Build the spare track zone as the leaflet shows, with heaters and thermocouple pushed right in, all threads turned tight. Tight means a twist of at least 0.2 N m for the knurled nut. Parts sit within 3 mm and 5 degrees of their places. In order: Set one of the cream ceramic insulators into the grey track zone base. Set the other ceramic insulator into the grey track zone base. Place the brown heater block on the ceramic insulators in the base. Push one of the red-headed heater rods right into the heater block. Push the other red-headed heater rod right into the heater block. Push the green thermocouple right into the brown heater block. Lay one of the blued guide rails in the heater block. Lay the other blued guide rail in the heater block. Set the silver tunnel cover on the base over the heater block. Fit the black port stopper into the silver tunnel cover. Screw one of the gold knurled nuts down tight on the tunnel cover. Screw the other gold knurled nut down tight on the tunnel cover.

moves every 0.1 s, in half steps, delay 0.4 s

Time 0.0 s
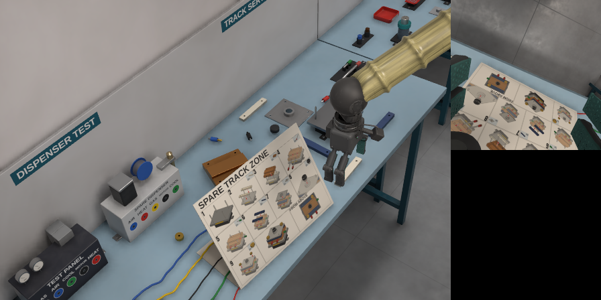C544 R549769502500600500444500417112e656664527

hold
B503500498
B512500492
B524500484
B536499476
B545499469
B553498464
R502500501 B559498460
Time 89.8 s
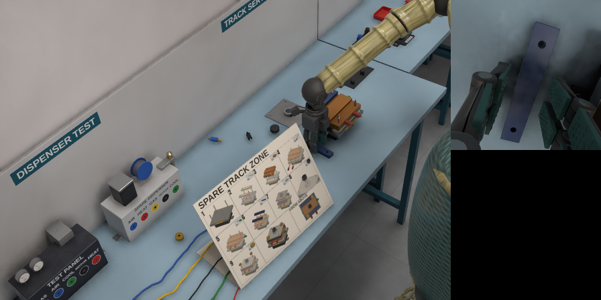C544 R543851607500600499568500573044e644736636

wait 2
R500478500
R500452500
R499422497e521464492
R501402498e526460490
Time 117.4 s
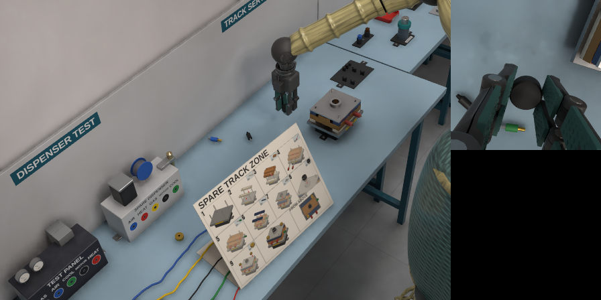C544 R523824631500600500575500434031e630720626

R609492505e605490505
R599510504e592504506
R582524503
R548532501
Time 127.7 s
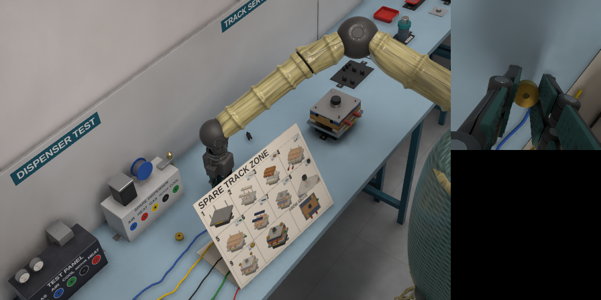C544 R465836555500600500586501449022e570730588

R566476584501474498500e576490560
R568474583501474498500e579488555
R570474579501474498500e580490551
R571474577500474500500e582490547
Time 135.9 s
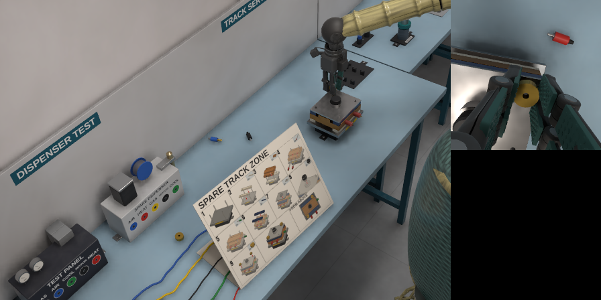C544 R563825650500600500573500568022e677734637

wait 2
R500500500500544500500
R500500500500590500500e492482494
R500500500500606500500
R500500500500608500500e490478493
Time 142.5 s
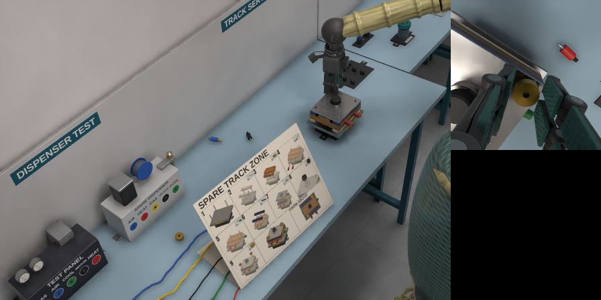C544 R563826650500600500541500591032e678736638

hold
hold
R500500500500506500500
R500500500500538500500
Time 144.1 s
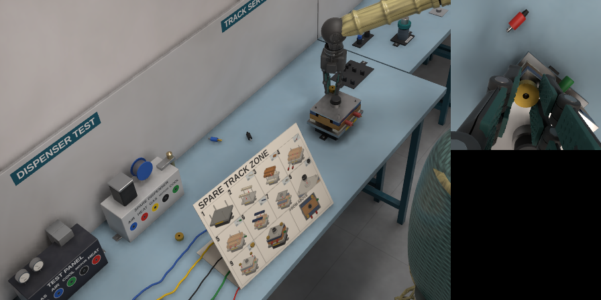C544 R563826650500600499592500460022e675728635

R501500498501606498500
R501500498501608498500e480468485
R501500498500608500500
R501500498500606500500e478466481
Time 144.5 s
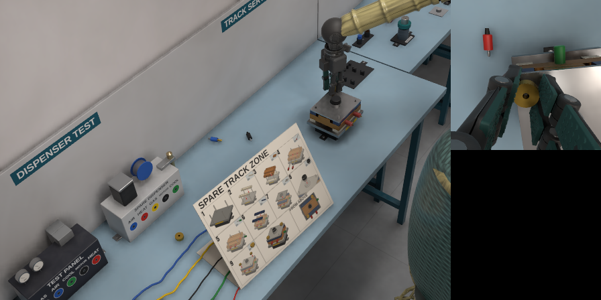C544 R563826650500600500535500406022e673722633

R501500498499606497500
R501500498499606497500e470462478
R499500497501606498500
R501500498500606500500e468460473
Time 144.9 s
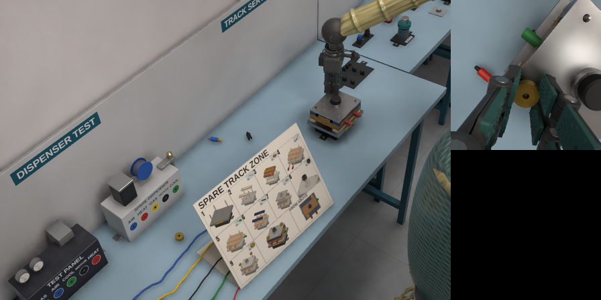C544 R563826650499600500457500410022e669715629

R499500497500608500500e466460472
R499500497501606498500
R499500497501606498500e454456465
R499500497501606498500
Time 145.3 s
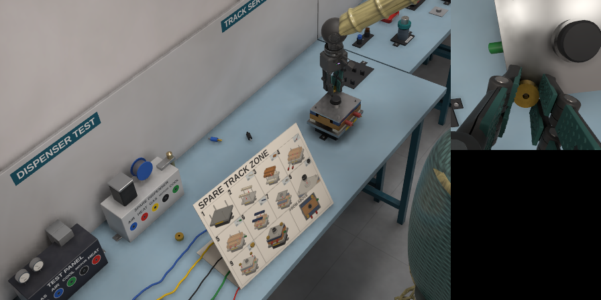C544 R563826650500600499405500468022e663706624

R499500497499606497500e451460458
R499500497499608497500
R499500497501606498510e443462455
R499500497501574498500
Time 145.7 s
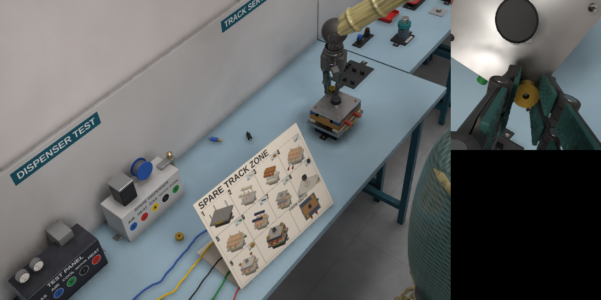C544 R563826650500600500411500545022e655697618

R499500497500532500500
hold
R502500501500498500500
R500500500501468498500
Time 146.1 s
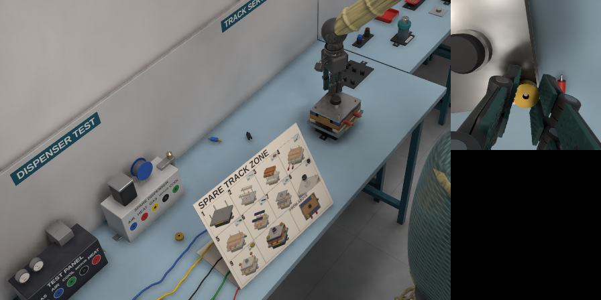C544 R563826650500600499468501595027e644689609

R498498499501426498500e536526531
R500498500500402500500
R504500502499396502500e557540545
R500500500499396502500
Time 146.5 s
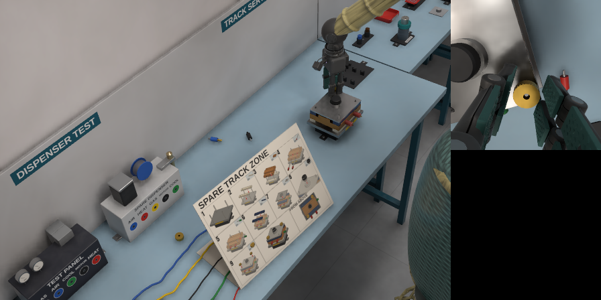C544 R563826650500600499472501596032e642687607

R498500499500396500500e548544541
R499500497500396500500
R500500500500396500500e540544533
R500500500500398500500
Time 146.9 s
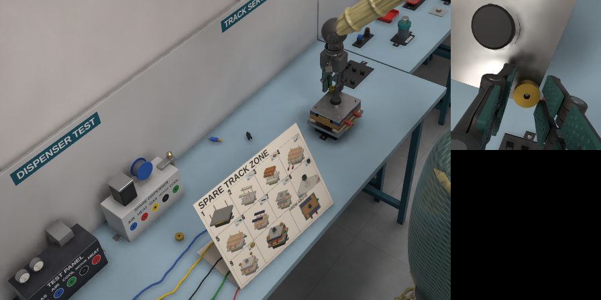C544 R563826650500600499416500554032e651694615

R500500500500396500500e534544528
R499498497500396500500
R499500497500396500500e526540525
R498500499498396499500
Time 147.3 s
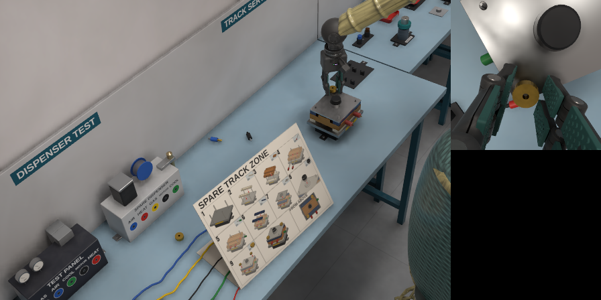C544 R563826650500600500402500478032e660703622

R500500500498396499500e522538520
R500500500499396502500
R501500498499398502500e521534516
R499500497500396500500
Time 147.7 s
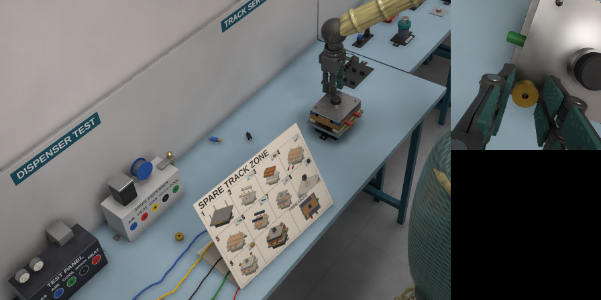C544 R563826650500600500446500416032e667712628

R498500499500396500500e514532513
R498500499500396500500
R500498500500396500500e517530512
R501498498500396500500
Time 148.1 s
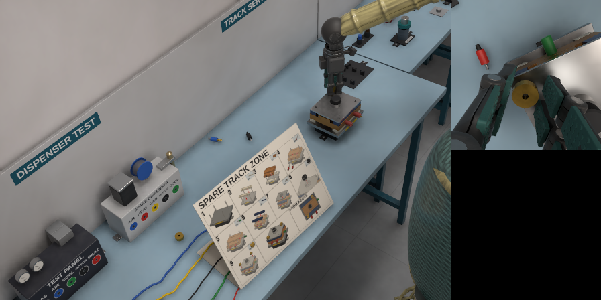C544 R563826650500600499521499402032e671719632

R501502498499396502500
R498500499499396502500e511526509
R498500499500396500500
R500500500500396500500e508524508
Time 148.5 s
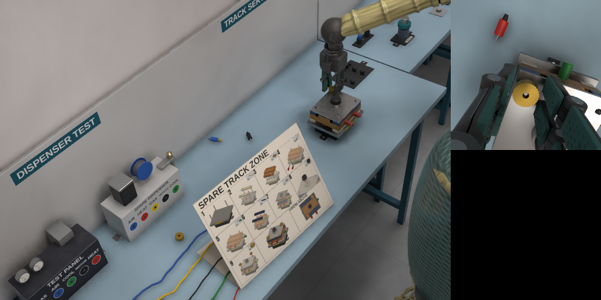C544 R563825650501600499578499438032e674726634

R501500498500396500500
R501500498500396500500e508524508
R498498499500398500500
R498500499500428500500
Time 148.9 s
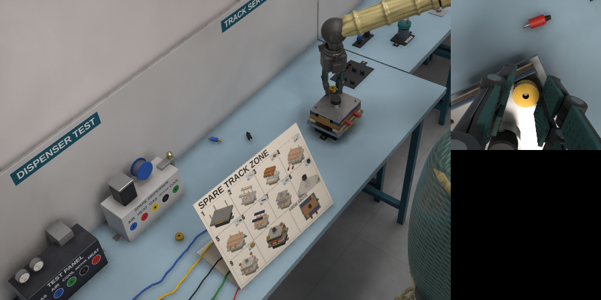C544 R563826650500600499598500520032e676731636

R498498499500468500500
hold
hold
R500500500500502500486
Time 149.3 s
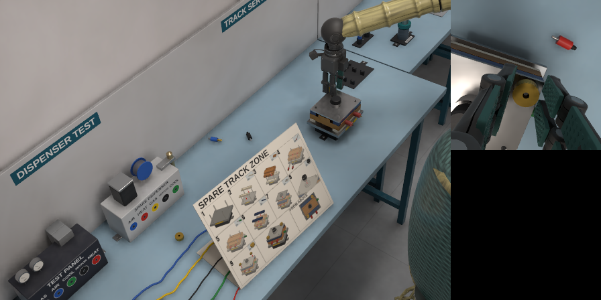C544 R563826650501600500558500581032e677735638

hold
hold
hold
hold
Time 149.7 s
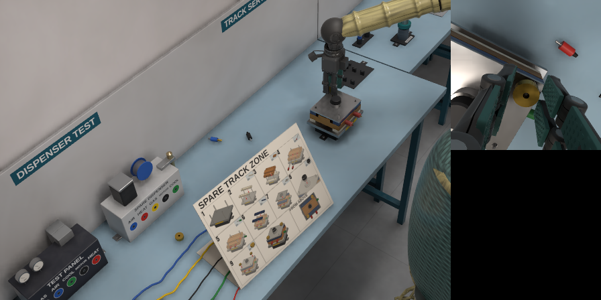C544 R563826650501600500552500585032e677736638

R501500498500532500500e503498499
R501500498500574500500
R501500498500598500500e495486496
R501500498500606500500
R501500498500608500500e494480493
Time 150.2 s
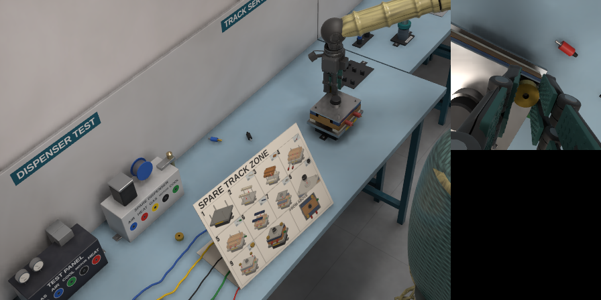C544 R563826650501600499555500584022e677736638

R501500498501606498500
R501500498501606498500e490478493
R501500498501606498500
R501500498500606500500e489476491
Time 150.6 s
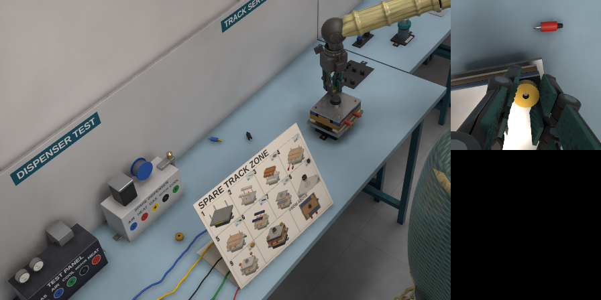C544 R563826650500600499596500526022e677733637

R501500498500606500500
R501500498501606498500e487474490
R501500498501608498500
R501500498500606500500e484470486
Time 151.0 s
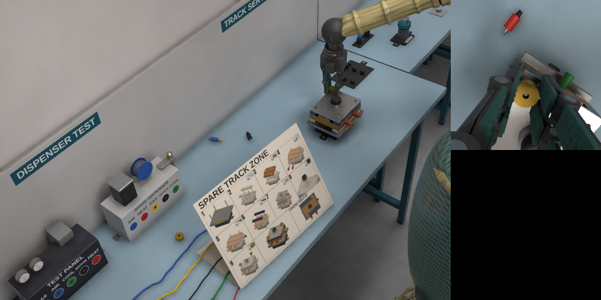C544 R563826650500600499587500450022e675727635

R501500498498604499500
R501500498498606499500e480470485
R501500498501606498500e480468485
R501500498501604498500
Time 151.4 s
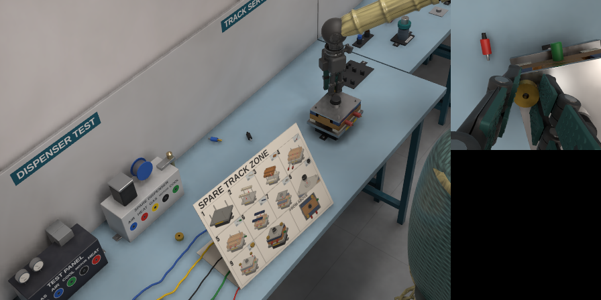C544 R563826650500600500524500403022e672722633

R501500498499606497500e474462480
R499500497499606497500
R499500497501606498500e469460475
R499500497501606498500
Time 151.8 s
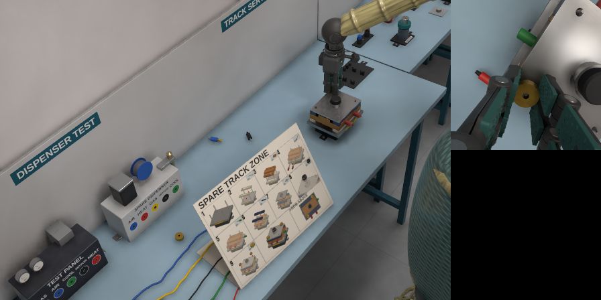C544 R563826650500600500457499410022e669715629

R501500498500604500500e465460471
R501500498500606500500
R501500498501606498500e456458465
R499500497501606498500
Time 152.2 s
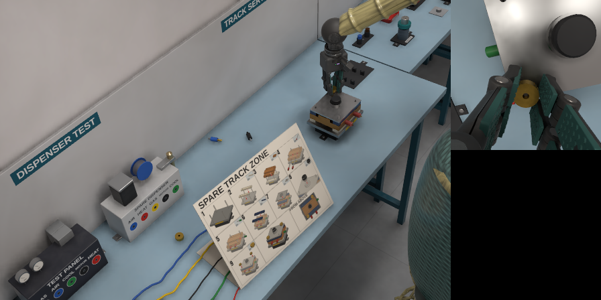C544 R563826650500600499403500477022e663706625

R499500497499604497500e450460460
R499500497499606497500
R499500497501604498510e443464455
R499500497501576498500
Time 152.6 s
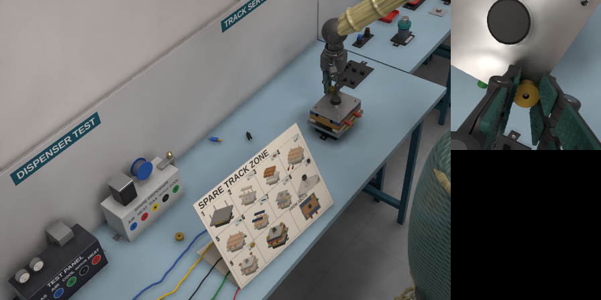C544 R563826650500600500415500553022e655697618

hold
R499498502500506500500
R502500501
R500500500500468500500
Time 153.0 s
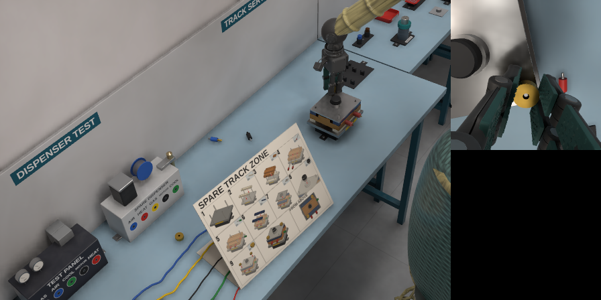C544 R563826650500600499475501597029e644689609

R499500497500424500500e540526533
R500500500500400500500e555538544
R502500501500394500500
R500500500500394500500e551542542
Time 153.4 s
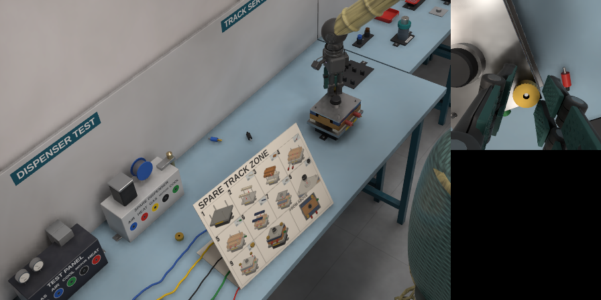C544 R563826650500600499479501598032e642688607

R498498499500394500500
R500500500500394500500e545546537
R500500500499394502500
R500500500499394502500e538544532
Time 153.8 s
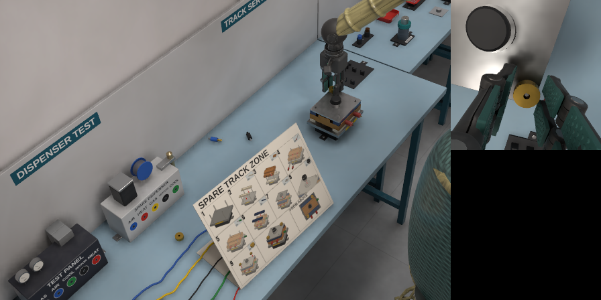C544 R563826650500600499419501559032e651694615

R498498499500394500500
R499500497500394500500e528542526
R499500497500394500500
R501502498500394500500e525542522
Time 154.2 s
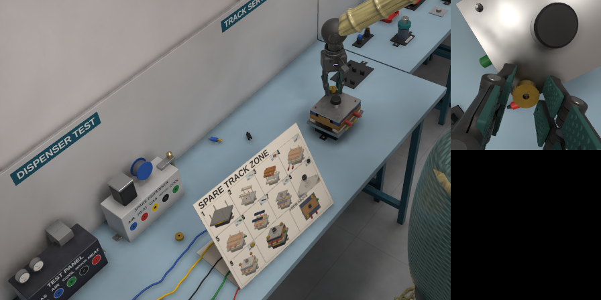C544 R563826650500600500401500483032e661704623

R500500500500394500500
R500500500500394500500e518538519
R500498500500392500500
R501500498500394500500e515534515
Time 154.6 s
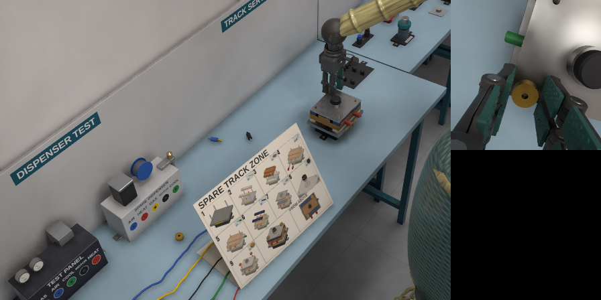C544 R563826650500600500444500417032e667712628

R498500499500394500500
R498502499500394500500e512530512
R498500499500392500500
R501500498500392500500e513528510
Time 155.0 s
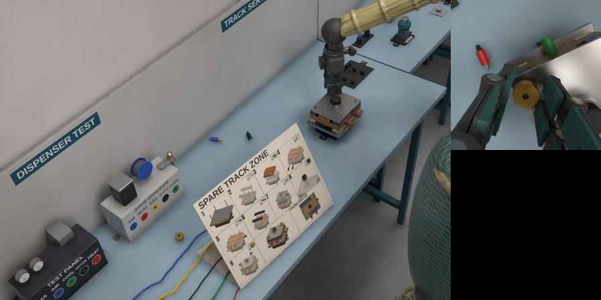C544 R563826650500600500520500402032e671720632

R501498498499394502500
R501500498498394499500e513528510
R500498500500394500500
R498500499500394500500e508522508
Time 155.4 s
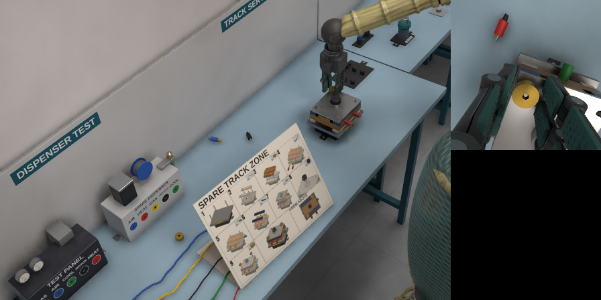C544 R563826650501600500584499446032e674726634

R499500497500396500500
R498500499500398500500e506522507
R500500500500398500500
R500500500500420500500
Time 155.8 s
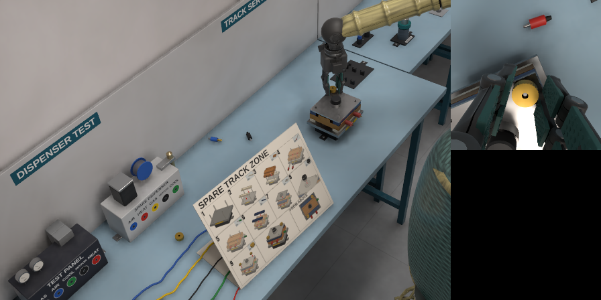C544 R563826650500600499597500522032e677732636

R498498499500462500500
hold
hold
R501500498
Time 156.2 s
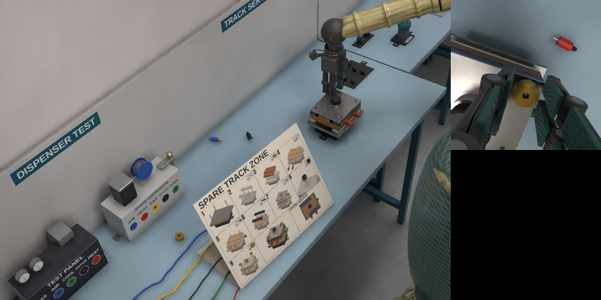C544 R563826650501600500556500583032e678736638

R501500498500500500486
hold
hold
hold
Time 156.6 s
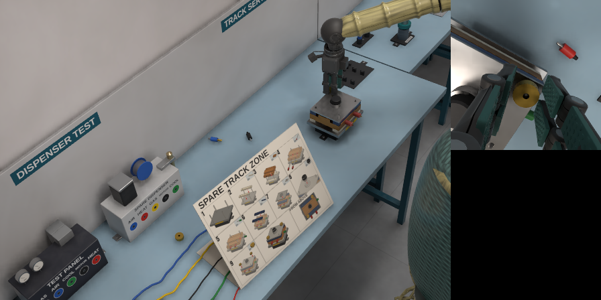C544 R563826650501600500548500588032e678736638

R500500500500524500500e502504501
R500500500500566500500
R500500500500596500500e495486496
R501500498500604500500
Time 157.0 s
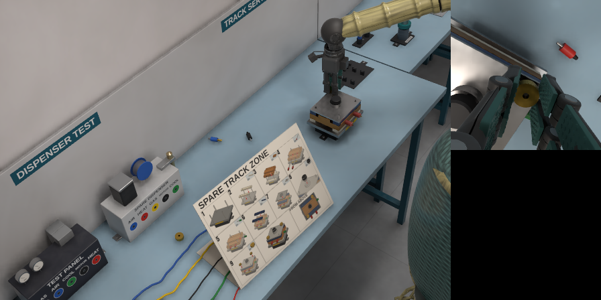C544 R563826650501600500548500588022e678736638

R501500498500606500500e494480493
R501500498500608500500
R500500500500606500500e492476492
R500500500501606498500e492480494
